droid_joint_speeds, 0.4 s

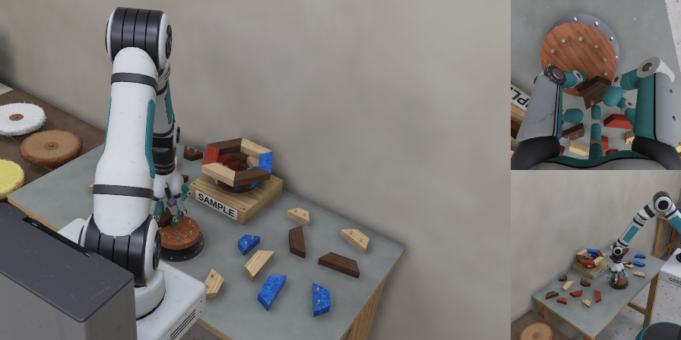R joints -30 33 118 0 29 -56, 456 234 72, 0 0 -100, 6 100 0, 59, tips 0 -37 147, 26 -8 108, 22 30 148, -22 30 148, -25 -9 108. Torso joints 756. Base. Camera -442 -505 1048, 72 39 -58, 52 -85 8

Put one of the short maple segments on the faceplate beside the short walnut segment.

[0.05, -0.16, -0.03, 0.00, 0.19, -0.01, 0.63, 0.000, 0.000, 0.000, 0.000, 0.000, 0.000, -0.002, -0.003, -0.002, 0.000, 0.000, 0.000, 0.000, 0.000, 0.000, 0.000, 0.000, 0.000, 0.000]
